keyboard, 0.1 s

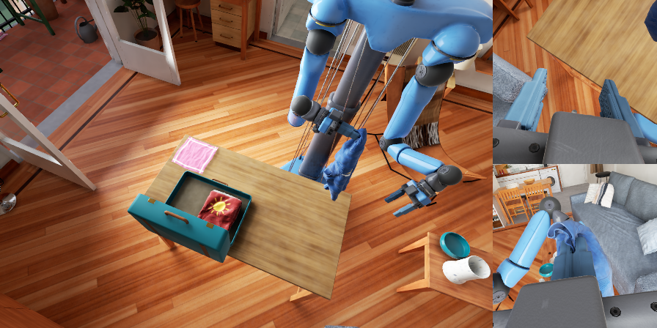R 423 708 573, 84 7 -53, -53 -4 -85, 3. L 638 950 398, -62 74 -26, -8 27 96, 61. Base. Camera 1310, 4 85 53, 100 -4 0

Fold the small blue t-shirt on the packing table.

R> a10 s7 e3 x3 L> a5 f4 w4 q1
